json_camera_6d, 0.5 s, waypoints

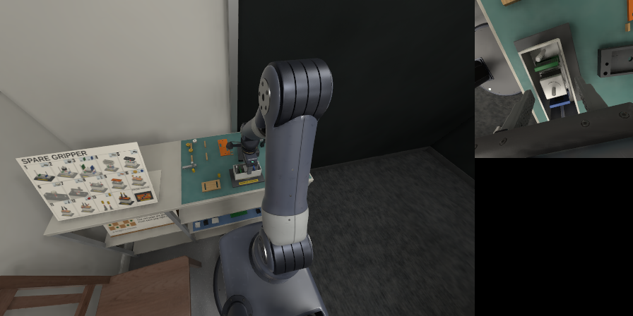R 48 38 773, -2 62 78, -21 -77 60, 66. Base. Head -13 52. Camera 732, 1 -62 -79
{"arm": {"position": [0.048, 0.038, 0.773], "rotation": [-0.978, 0.155, -0.142, -0.210, -0.769, 0.604], "gripper": 0.066}, "base": [0.000, 0.000, 0.000], "head": [-0.230, 0.906]}

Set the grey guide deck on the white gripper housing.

{"arm": {"position": [0.042, -0.025, 0.794], "rotation": [-0.928, -0.300, 0.220, 0.372, -0.723, 0.582], "gripper": 0.073}, "base": [0.000, 0.000, 0.000], "head": [-0.229, 0.906]}
